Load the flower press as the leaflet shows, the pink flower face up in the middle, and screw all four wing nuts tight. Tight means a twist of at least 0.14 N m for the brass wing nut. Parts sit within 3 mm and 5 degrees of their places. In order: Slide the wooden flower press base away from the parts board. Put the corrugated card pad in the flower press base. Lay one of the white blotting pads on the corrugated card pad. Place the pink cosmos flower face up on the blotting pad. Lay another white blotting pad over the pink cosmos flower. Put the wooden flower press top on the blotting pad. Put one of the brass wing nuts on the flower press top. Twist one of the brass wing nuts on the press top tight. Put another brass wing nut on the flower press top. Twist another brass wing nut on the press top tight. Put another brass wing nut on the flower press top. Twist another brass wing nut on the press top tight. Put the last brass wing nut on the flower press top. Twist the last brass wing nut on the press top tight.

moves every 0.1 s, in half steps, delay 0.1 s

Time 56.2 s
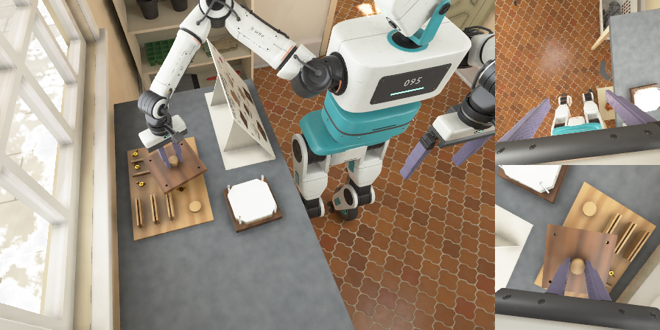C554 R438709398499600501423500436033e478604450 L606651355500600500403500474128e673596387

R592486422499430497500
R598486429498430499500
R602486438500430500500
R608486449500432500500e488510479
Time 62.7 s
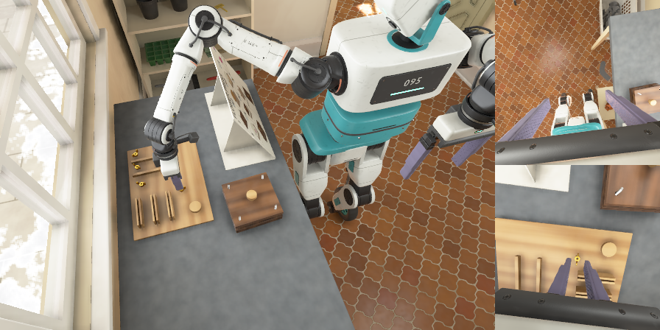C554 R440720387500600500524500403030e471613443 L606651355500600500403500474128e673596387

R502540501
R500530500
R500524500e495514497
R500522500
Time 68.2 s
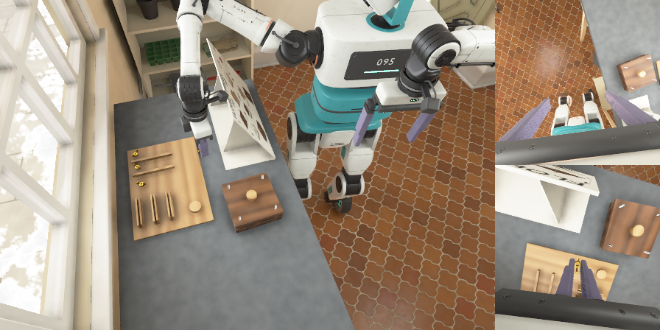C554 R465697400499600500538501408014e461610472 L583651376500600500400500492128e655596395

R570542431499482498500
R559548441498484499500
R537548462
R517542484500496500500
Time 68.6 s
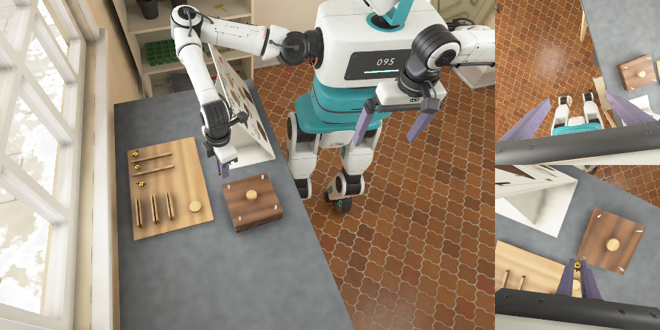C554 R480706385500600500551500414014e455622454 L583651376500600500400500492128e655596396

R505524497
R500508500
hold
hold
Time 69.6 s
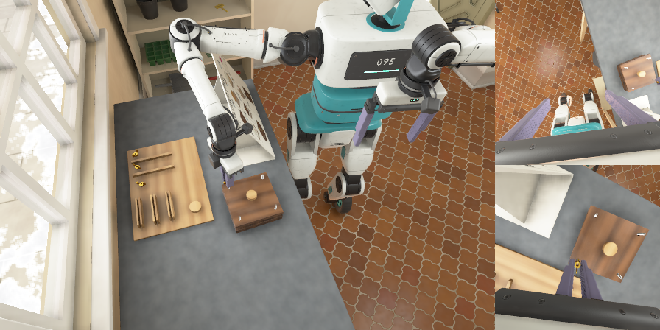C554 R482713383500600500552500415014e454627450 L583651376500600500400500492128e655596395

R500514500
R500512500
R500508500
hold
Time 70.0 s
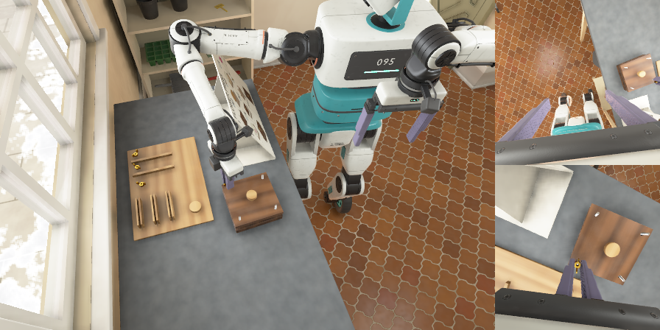C554 R482716383500600500552500415014e454627449 L583651376500600500400500492128e655596395

hold
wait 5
R500508500
R500518500
R502518501
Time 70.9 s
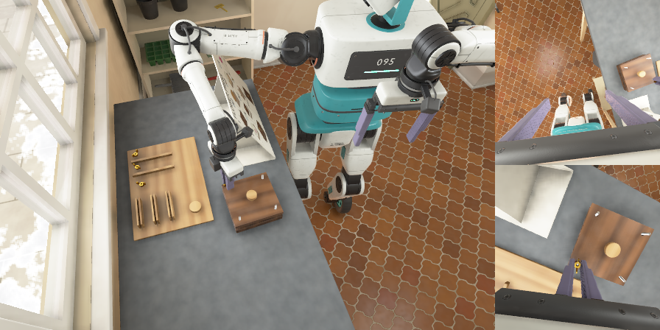C554 R482717383500600500552500415014e454627449 L583651376500600500400500492128e655596395

R500512500500508500500
R500504500498546501500
R500504500498586501500
R499504502500606500500
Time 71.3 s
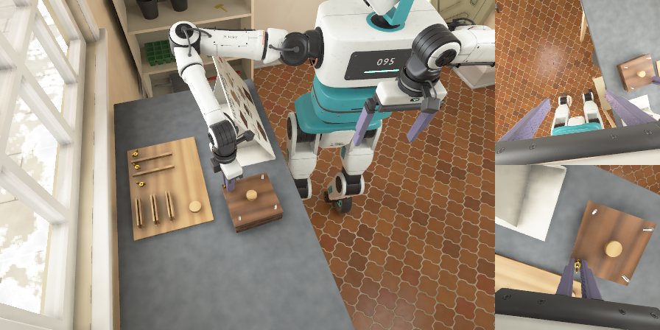C554 R482719383500600500539500408014e454628448 L583651376500600500400500492128e655596395

R499504502501610498500
R499504502501610498500
R499504502500610500500
R499504502500610500500
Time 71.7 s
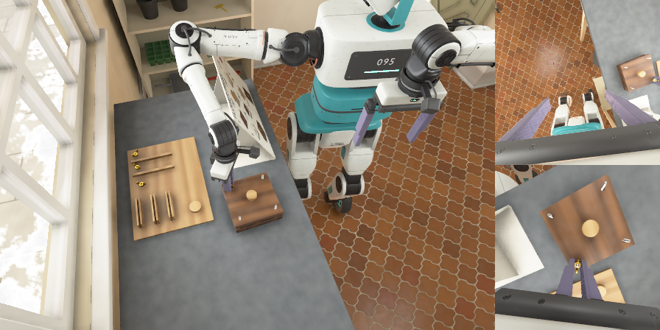C554 R482719383500600500461500408014e454628448 L583651376500600500400500492128e655596395

R499504502500610500500
R501504502500610500500
R501504502500610500500e500504500
R501504502500610500500
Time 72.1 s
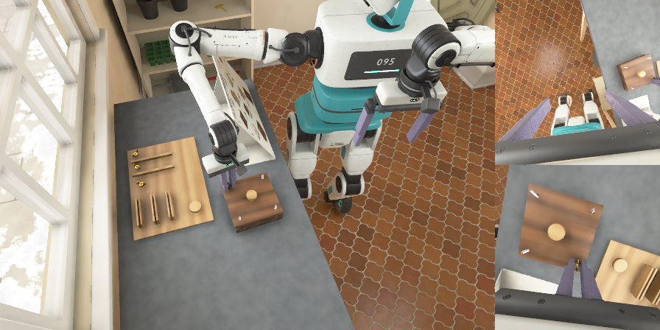C554 R482719383500600500406499467014e454628448 L583651376500600500400500492128e655596395

R501504502501610498500
R501504502501610498500
R501504502500612500500
R501504502500610500500
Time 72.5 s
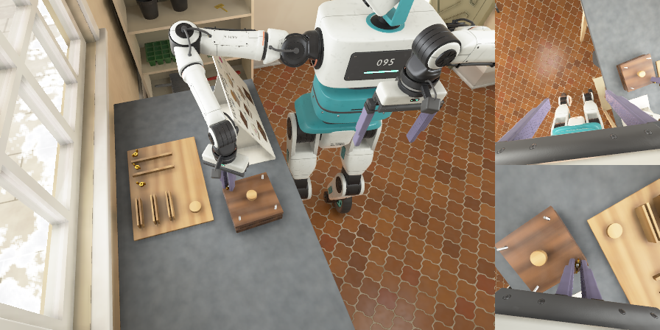C554 R482719383500600500412500547014e454628448 L583651376500600500400500492128e655597396

R501504502501610498500
R502504501501610498500e497510503
R502504501500610500500
R502504501500610500500
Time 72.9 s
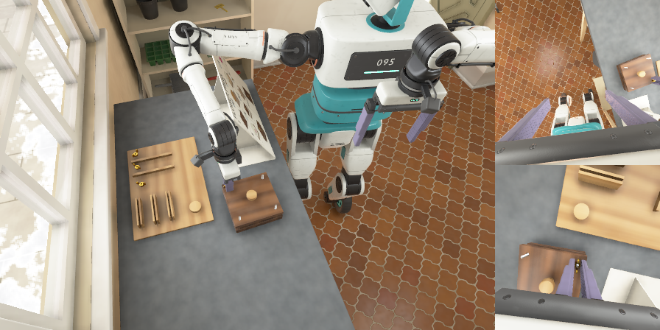C554 R482719383500600500475500597014e454628449 L583651376500600500400500492128e655596396

R502504501501610498500
R502504501499610498500
R502504501498604499500
R502504501500564500500
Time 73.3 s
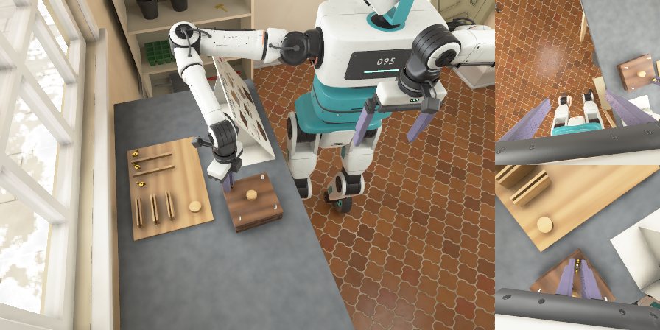C554 R482719383500600500554501584014e454628449 L583651376500600500400500492128e655596395

R502504501501522498500
R502504501501504498500
hold
R502504501500500500526
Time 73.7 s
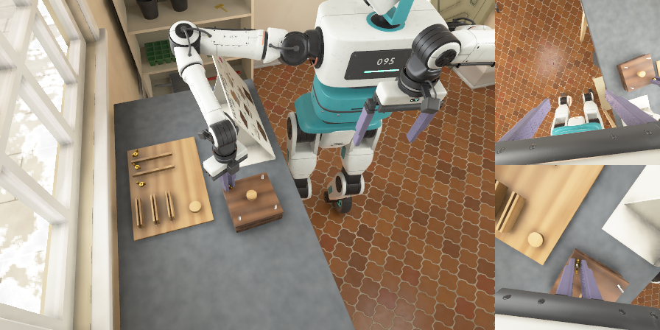C554 R482719383500600499576501565014e454628449 L583651376500600500400500492128e655596395

hold
hold
hold
hold
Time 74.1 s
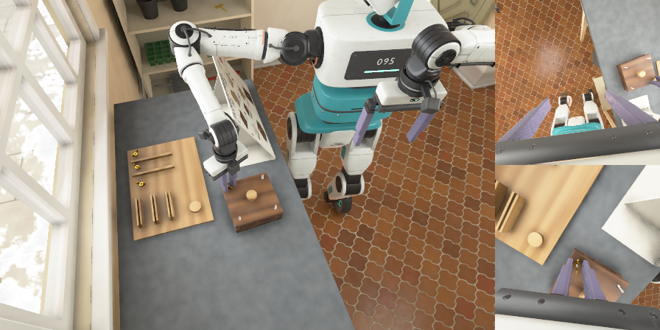C554 R482720383499600499576501565032e454628449 L583651376500600500400500492128e655596395

hold
R498498499500492500500
R500498500500452500500
R500496500502408501500
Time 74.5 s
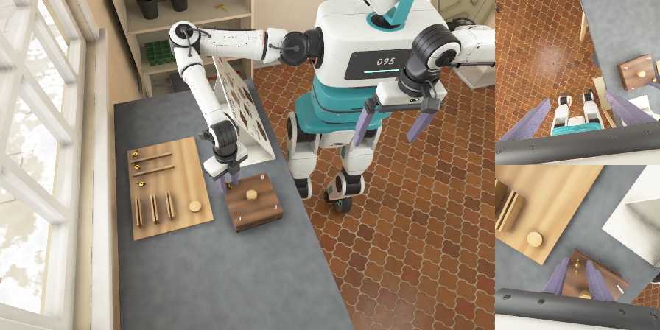C554 R482720383500600499574501567040e454628449 L583651376500600500400500492128e655596395

R500498500502386501500
R500500500500382500500
R500500500500384500500
R500498500500384500500
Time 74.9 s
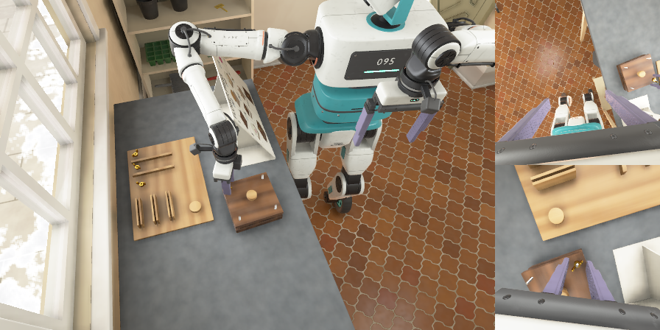C554 R482719383500600500506500600040e454628449 L583651376500600500400500492128e655596395

R500500500500382500500
R500500500500382500500
R500500500500384500500
R500500500500392500500
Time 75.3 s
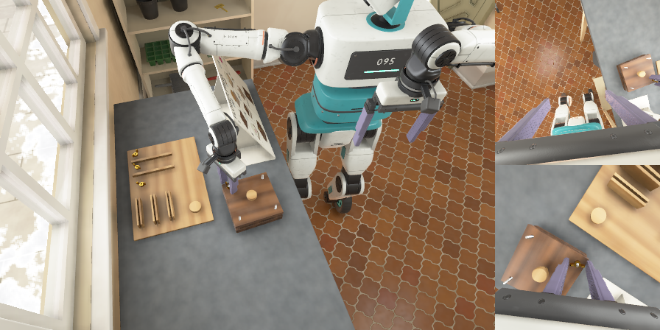C554 R482719383500600500426500567040e454628449 L583651376500600500400500492128e655596395

R500500500500432500500
R500500500500476500460
hold
hold
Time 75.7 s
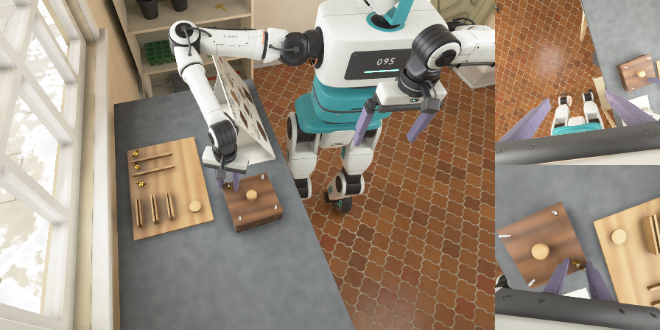C554 R482719383500600500402500522040e454628449 L583651376500600500400500492128e655596395

hold
hold
hold
hold
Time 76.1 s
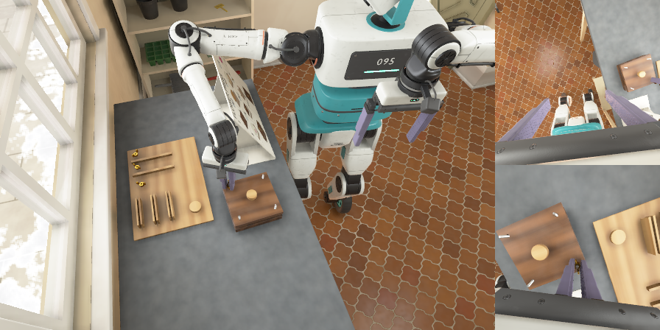C554 R482719383500600500402500522013e454627449 L583651376500600500400500492128e655596395

hold
R501500502500508500500
R501502502500548500500
R501502502501594498500
R502502501501614498500e500506500
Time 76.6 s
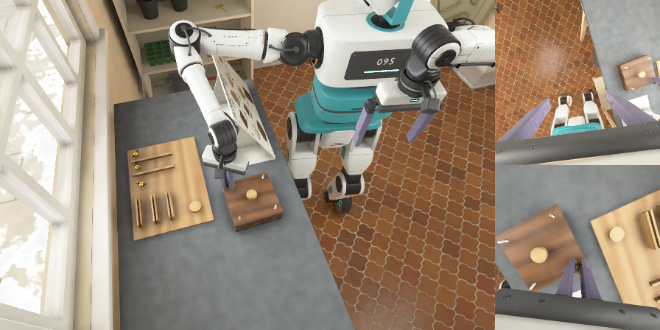C554 R482719383499600500407500536013e454627449 L583651376500600500400500492128e655596395

R504502501500618500500
R504502499498618499500
R504502499499618498500
R507502498499618498500
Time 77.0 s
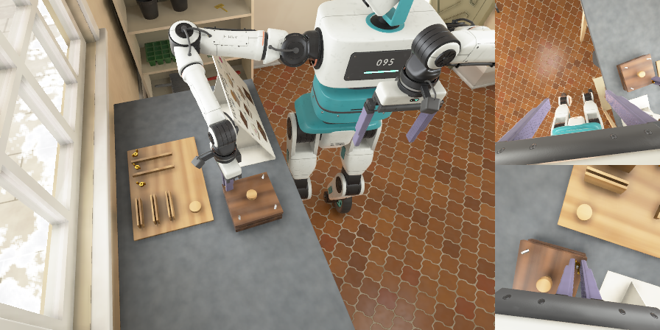C554 R481719383499600500467500595013e454628449 L583651376500600500400500492128e655597396

R507502498498618499500
R505502495499618498500
R505502495499610498500
R504502493498570499500
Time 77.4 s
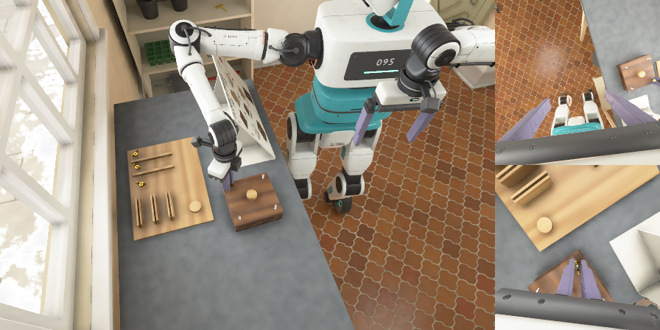C554 R481719384499600501552500585013e454627449 L583651376500600500400500492128e655597396

R504502493498526499500
hold
hold
R503502495498500499527
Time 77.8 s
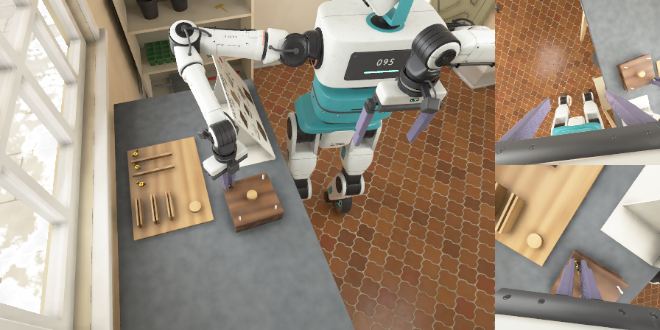C554 R481719384499600501576500565013e454627449 L583651376500600500400500492128e655597396

hold
hold
hold
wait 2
R498500499500492500500
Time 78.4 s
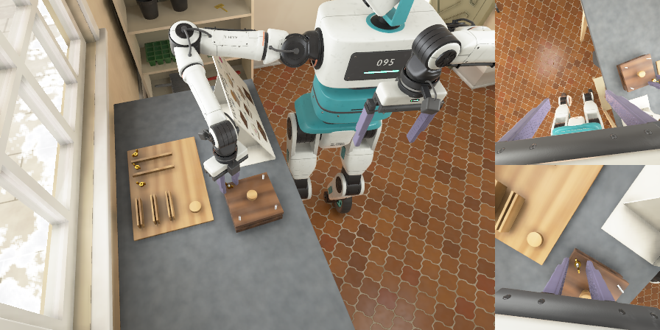C554 R482719383500600500576500565040e454628448 L583651376500600500400500492128e655597396

R500500500500452500500e499506502
R501500502500408500500
R499498502500388500500
R500498500500386500500
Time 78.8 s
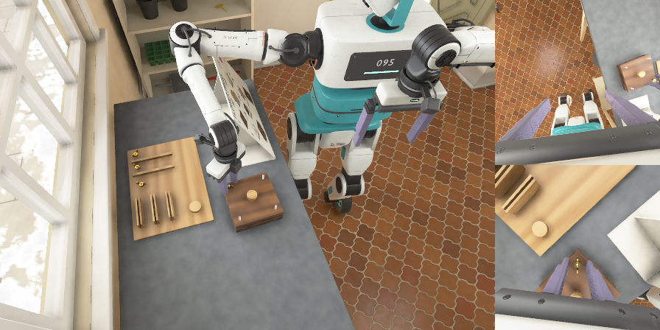C554 R482719383500600500548500588040e454628449 L583651376500600500400500492128e655597396

R501500498500386500500
R500502500500384500500
R500500500500384500500
R500500500500386500500
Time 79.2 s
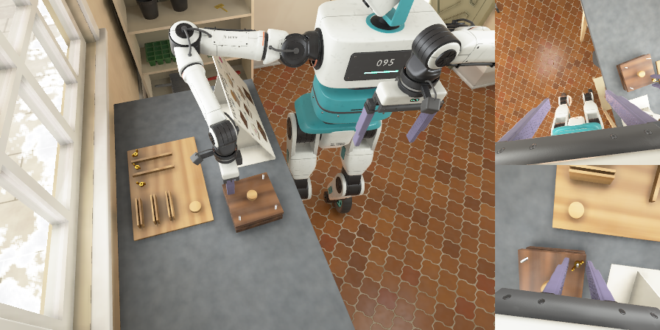C554 R482719383500600500464500593040e454628449 L583651376500600500400500492128e655597396

R500500500500386500500
R500500500500384500500
R500500500500384500500
R500500500500394500500
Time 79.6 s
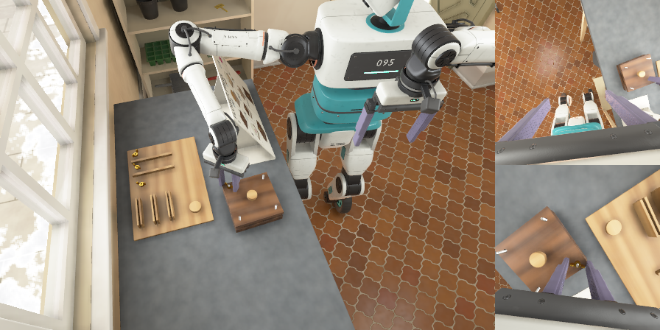C554 R482719383500600500405500532040e454628449 L583651376500600500400500492128e655597396

R500500500500434500500
R500500500500476500460
hold
hold
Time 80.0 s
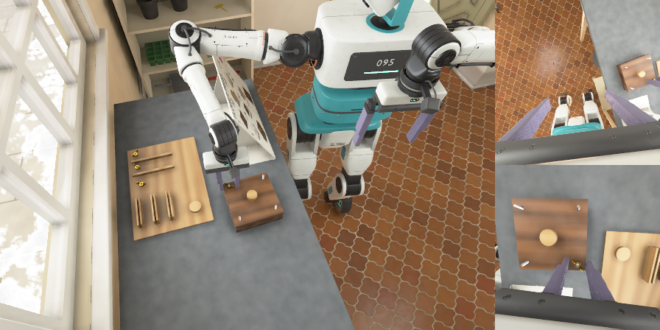C554 R482719383500600500402500481040e454627449 L583651376500600500400500492128e655597396

hold
hold
hold
R500500500500508500500
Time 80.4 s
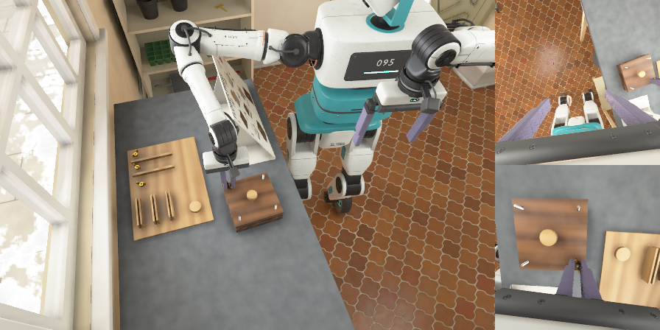C554 R482719383500600500402500482013e454627449 L583651376500600500400500492128e655597396

R500500500500548500500e498508501
R500502500500592500500
R500502500500612500500
R500502500500616500500
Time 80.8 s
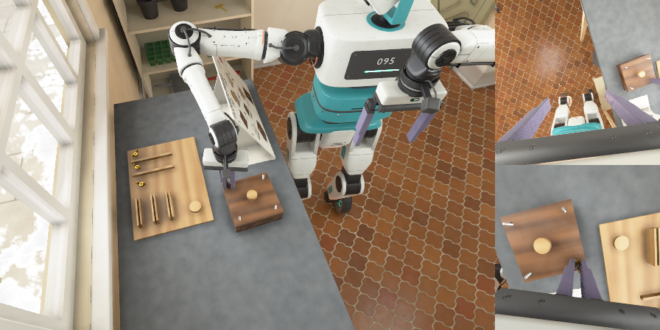C554 R482719383500600500401500517013e454628449 L583651376500600500400500492128e655596395

R500502500500616500500
R500502500500614500500
R500502500500614500500
R500502500500616500500
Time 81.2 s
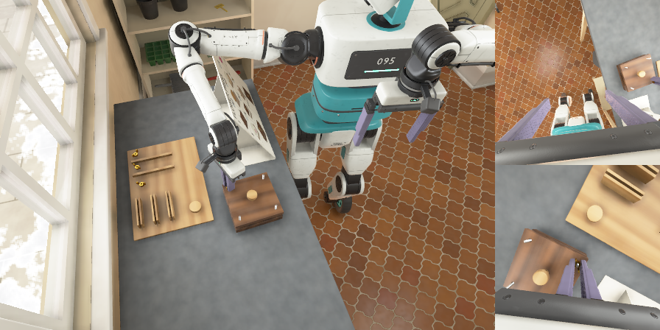C554 R482719383500600500450500586013e454628449 L583651376500600500400500492128e655596395

R500502500500616500500
R500502500500616500500
R499502502500616500500
R499502502500608500500
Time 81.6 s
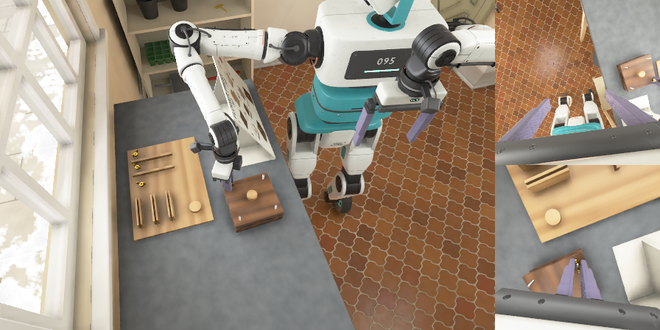C554 R482719383500600500534500594013e454628448 L583651376500600500400500492128e655596395

R499502502500566500500
R499502502500522500500
R499502502500504500500
hold
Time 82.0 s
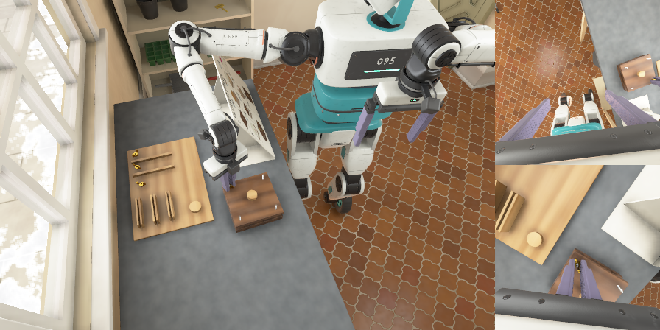C554 R482719383500600500576500565013e454628449 L583651376500600500400500492128e655596395

hold
R499502502500500500527
hold
hold
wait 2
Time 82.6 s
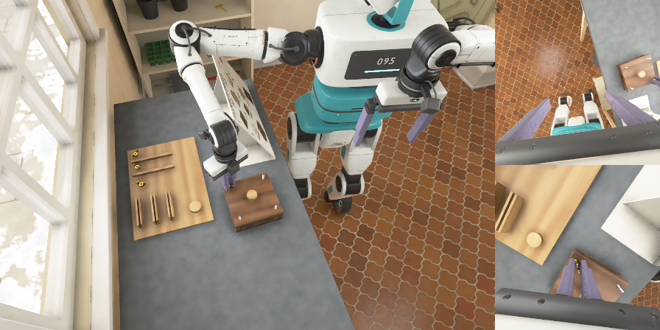C554 R482719383500600500576500565016e454628449 L583651376500600500400500492128e655596395

hold
R501500498500492500500
R501498498500450500500
R500498500500408500500
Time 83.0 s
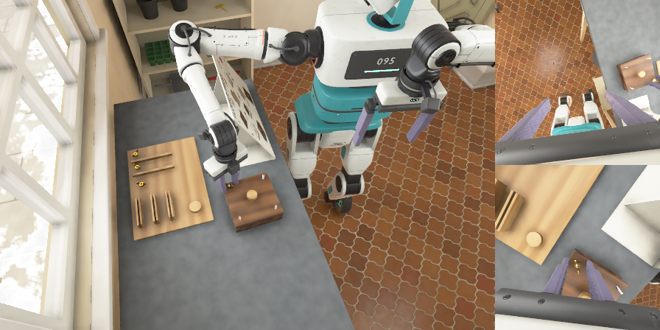C554 R482720383500600500571500570040e454628449 L583651376500600500400500492128e655596395

R500498500500388500500
R500500500500384500500e499506504
R500500500500386500500
R500500500500386500500
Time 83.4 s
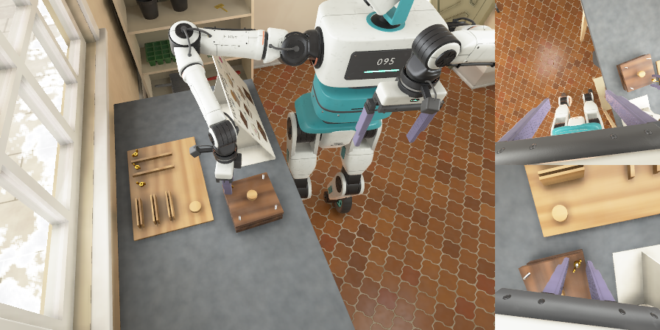C554 R482720383500600500496500600040e454628449 L583651376500600500400500492128e655596395

R500500500500384500500
R500500500498384499500
R500500500498386499500
R500500500499386502500
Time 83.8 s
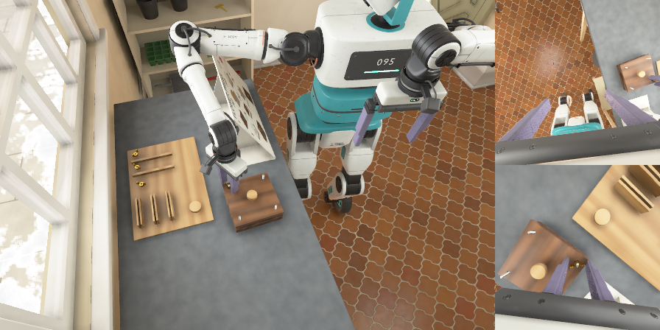C554 R482719383500600500421500561040e454628449 L583651376500600500400500492128e655596395

R500500500499384502500
R500500500500392500500
R500500500500434500500
R500500500500478500460
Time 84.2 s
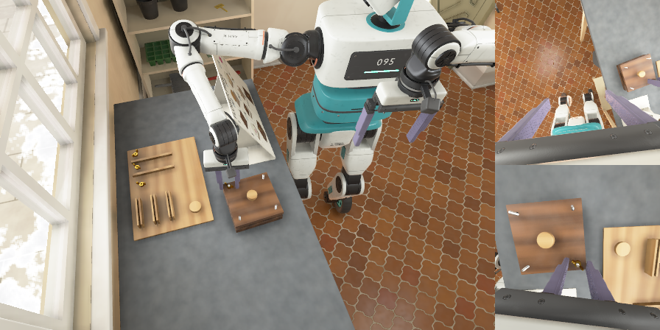C554 R482719383500600499401500486040e454627449 L583651376500600500400500492128e655596395

hold
hold
R500500500500500500500
hold
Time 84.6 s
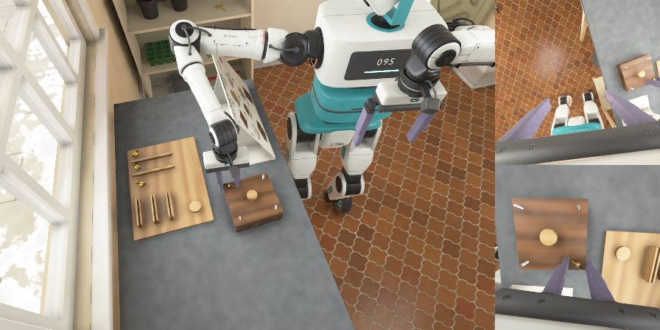C554 R482719383500600499402500482032e454627449 L583651376500600500400500492128e655596395

hold
hold
hold
R500500500500508500500
R500502500500548500500
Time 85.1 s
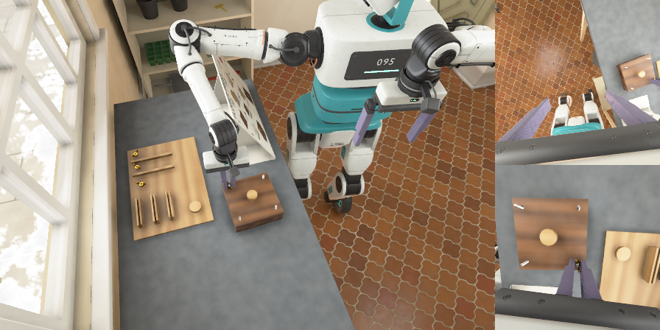C554 R482719383500600499402500482013e454627449 L583651376500600500400500492128e655596395

R500502500500592500500
R498502499500612500500
R498502499500614500500
R498502499500614500500
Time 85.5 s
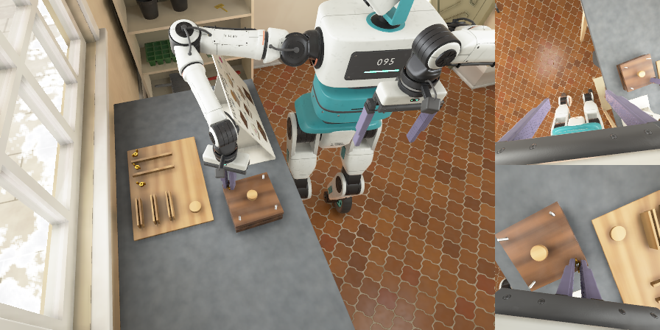C554 R482719383500600499408500538013e454627449 L583651376500600500400500492128e655596395

R498502499500616500500e501508498
R498502499500616500500
R498502499500616500500
R498502501500616500500
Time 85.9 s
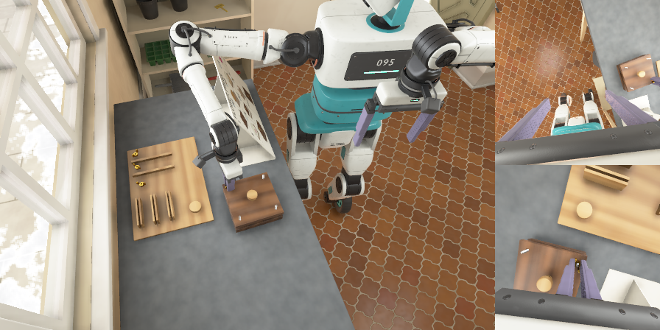C554 R482719383500600500469500595013e454628449 L583651376500600500400500492128e655597396

R498502501500616500500
R498502501500616500500
R498502501500608500500
R498502501500566500500
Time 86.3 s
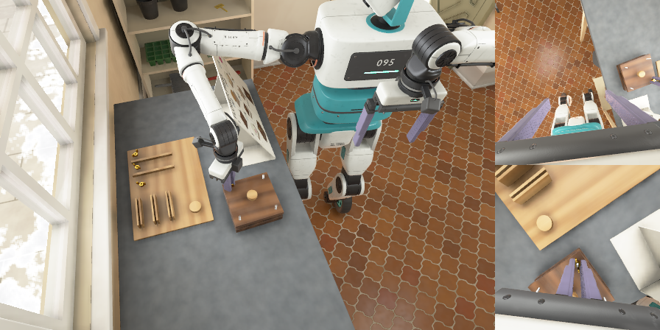C554 R482719383500600500554500584013e454628449 L583651376500600500400500492128e655597396

R498502501500524500500
hold
hold
R498502501500498500527
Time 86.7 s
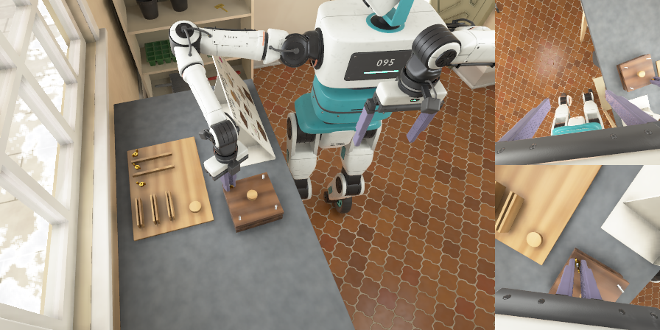C554 R482719383500600499577500564013e454628449 L583651376500600500400500492128e655597396

hold
hold
R499502502
hold
hold
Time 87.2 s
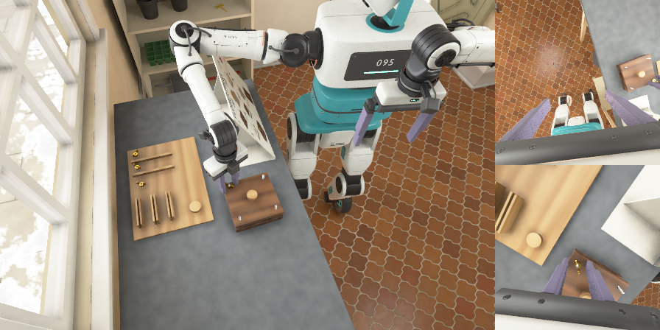C554 R482720383500600500576500565040e454627449 L583651376500600500400500492128e655597396

R500500500500492500500
R501498498500452500500
R502498499500408500500
R502500501500388500500
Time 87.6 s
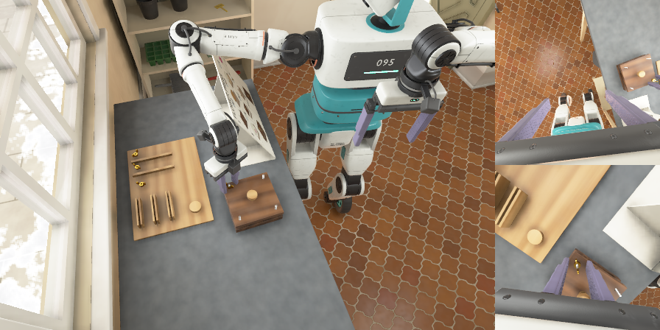C554 R482720383500600500565500576040e454627449 L583651376500600500400500492128e655597396

R500500500500386500500e497510503
R500500500500386500500
R501500498499384502500
R499502502501384502500
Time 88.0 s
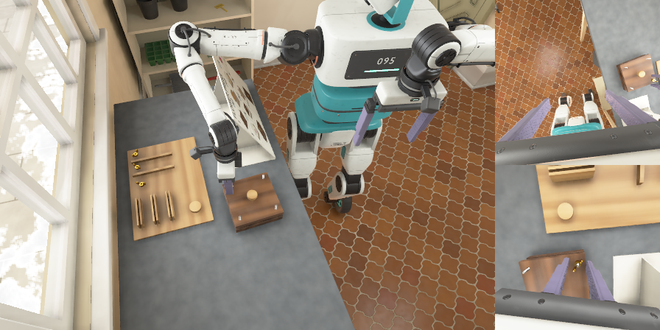C554 R482719383500600499486501599040e454629449 L583651376500600500400500492128e655596395

R500500500500384500500
R500500500500386500500
R500500500500386500500
R500500500500384500500
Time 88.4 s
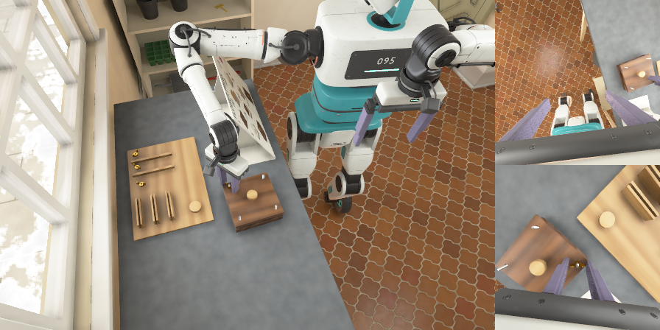C554 R482720383500600500415500553040e454628449 L583651376500600500400500492128e655596395

R500500500500392500500
R500498500500434500500
R500500500500478500460
R500500500500496500500
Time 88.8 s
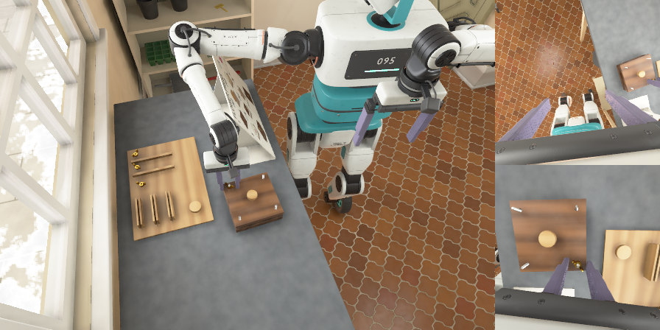C554 R482720383500600500401500483040e454628449 L583651376500600500400500492128e655596395

hold
hold
R500500500
hold
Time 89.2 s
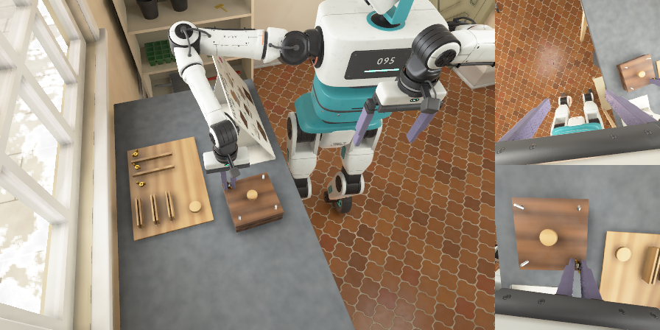C554 R482720383500600500402500481013e454628449 L583651376500600500400500492128e655596395

R500500500500508500500
R500500500500550500500
R500502500500592500500
R500502500500610500500
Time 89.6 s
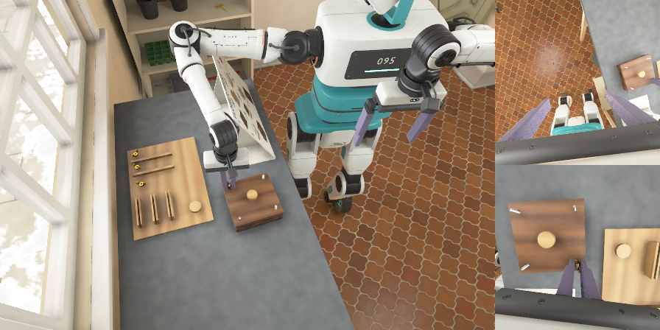C554 R482720383500600500400500497013e454628449 L583651376500600500400500492128e655596395

R500502500500614500500
R500502500500616500500
R500502500500616500500
R500502500500616500500
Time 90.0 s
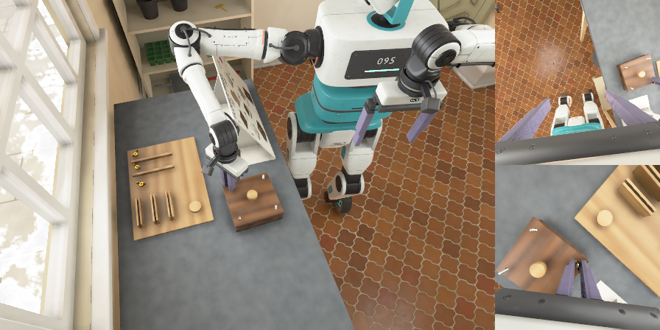C554 R482720383500600500432500573013e454628449 L583651376500600500400500492128e655596395

R500502500500616500500
R500502500498614499500
R500502500498614499500
R500502500500616500500
